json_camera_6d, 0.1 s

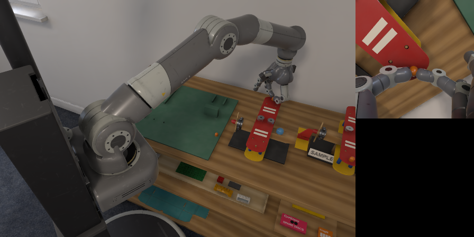R 423 -90 1165, 2 74 67, -32 -64 70, 6, tips 0 -17 158, 30 95 176, 0 12 160, -30 95 176. Base. Camera 1636, -2 -74 -67
{"arm": {"position": [0.423, -0.090, 1.165], "rotation": [-0.949, 0.225, -0.222, -0.316, -0.636, 0.704], "gripper": 0.006, "thumb": [0.000, -0.017, 0.158], "index": [0.030, 0.095, 0.176], "middle": [0.000, 0.012, 0.160], "ring": [-0.030, 0.095, 0.176]}, "base": [0.000, 0.000, 0.000]}

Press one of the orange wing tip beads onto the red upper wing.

{"arm": {"position": [0.423, -0.092, 1.164], "rotation": [-0.949, 0.226, -0.222, -0.316, -0.636, 0.704], "gripper": 0.007, "thumb": [0.000, -0.019, 0.158], "index": [0.030, 0.095, 0.176], "middle": [0.000, 0.013, 0.160], "ring": [-0.030, 0.096, 0.175]}, "base": [0.000, 0.000, 0.000]}
